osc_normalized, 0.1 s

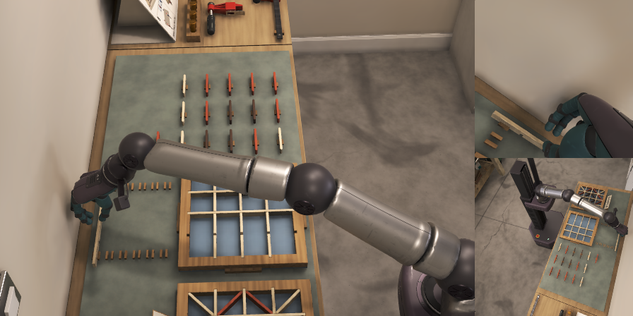R 817 -197 68, 4 0 -100, 100 -1 4, 13, tips 15 33 124, 24 60 125, 6 61 125, -10 40 66, -21 39 60. Base. Camera 508 640 1254, -1 -64 -77, -100 3 -2

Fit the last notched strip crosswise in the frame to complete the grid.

[0.000, 0.000, -0.043, 0.000, 0.000, 0.000, 0.73, 0.000, 0.000, 0.000, 0.000, 0.000, 0.000, 0.000, 0.000, 0.000, 0.000, 0.000, 0.000, 0.000, 0.000, 0.000, 0.000, 0.000, 0.000]
